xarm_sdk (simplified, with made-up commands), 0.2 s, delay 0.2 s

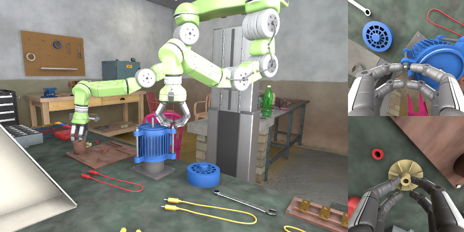R 565 -482 26, 10 -10 -99, 72 70 0, 18, tips 19 -17 147, 18 17 148, -18 15 147, -18 -15 147. L 478 57 172, -7 -5 -100, 57 -82 0, 13, tips 19 14 131, 18 -14 131, -18 -8 129, -18 8 129. Base. Camera 1076 573 356, -75 -64 -18, -65 76 1
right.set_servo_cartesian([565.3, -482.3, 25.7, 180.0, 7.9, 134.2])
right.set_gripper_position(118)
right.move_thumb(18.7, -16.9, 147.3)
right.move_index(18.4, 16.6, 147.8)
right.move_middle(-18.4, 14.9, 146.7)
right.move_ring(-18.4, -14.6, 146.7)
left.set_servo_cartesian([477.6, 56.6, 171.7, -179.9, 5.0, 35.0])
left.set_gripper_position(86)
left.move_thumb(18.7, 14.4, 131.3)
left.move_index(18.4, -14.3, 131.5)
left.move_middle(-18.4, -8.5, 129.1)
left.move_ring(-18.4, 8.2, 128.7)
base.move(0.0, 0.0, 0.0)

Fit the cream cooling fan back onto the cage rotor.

right.set_servo_cartesian([564.6, -482.2, 25.3, 180.0, 7.9, 134.2])
right.set_gripper_position(129)
right.move_thumb(18.7, -18.4, 146.9)
right.move_index(18.4, 16.9, 146.2)
right.move_middle(-18.4, 7.1, 146.8)
right.move_ring(-18.4, -6.9, 146.8)
left.set_servo_cartesian([491.0, 48.7, 172.1, -179.9, 4.9, 88.6])
left.set_gripper_position(97)
left.move_thumb(18.7, 14.8, 131.2)
left.move_index(18.4, -15.3, 130.4)
left.move_middle(-18.4, -13.8, 130.1)
left.move_ring(-18.4, 14.7, 130.0)
base.move(0.1, 0.1, 0.0)
